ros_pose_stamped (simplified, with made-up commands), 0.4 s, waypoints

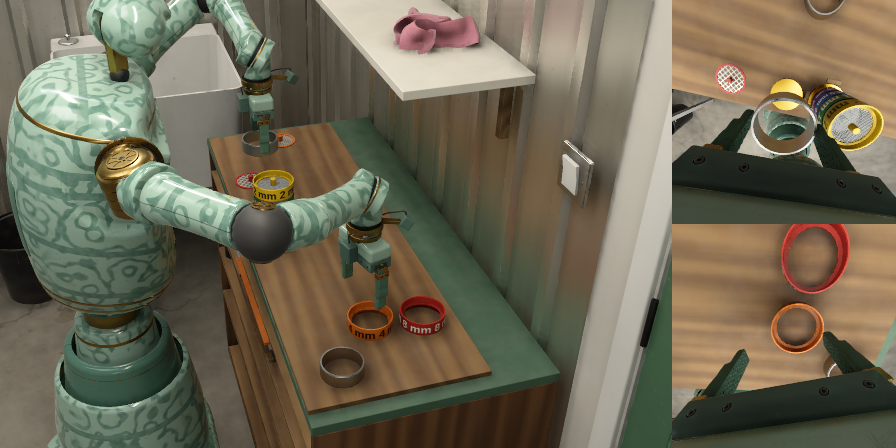R 486 -329 96, 0 -1 -100, 27 -96 0, 104. L 385 126 208, 0 1 -100, 1 -100 -1, 82. Base. Camera 76 -1545 1076, 23 80 -55, 96 -28 0
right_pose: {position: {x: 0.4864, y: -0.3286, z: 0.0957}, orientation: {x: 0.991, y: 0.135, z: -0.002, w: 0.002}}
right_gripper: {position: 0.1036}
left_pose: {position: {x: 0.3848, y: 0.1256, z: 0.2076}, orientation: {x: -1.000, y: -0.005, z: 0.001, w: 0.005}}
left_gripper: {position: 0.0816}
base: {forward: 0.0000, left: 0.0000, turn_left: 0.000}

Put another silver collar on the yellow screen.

right_pose: {position: {x: 0.4937, y: -0.3514, z: 0.0783}, orientation: {x: 0.991, y: 0.134, z: 0.005, w: 0.003}}
left_pose: {position: {x: 0.3867, y: 0.0322, z: 0.2256}, orientation: {x: -1.000, y: -0.008, z: 0.004, w: 0.003}}
left_gripper: {position: 0.0701}
base: {forward: 0.0000, left: -0.0001, turn_left: 0.000}
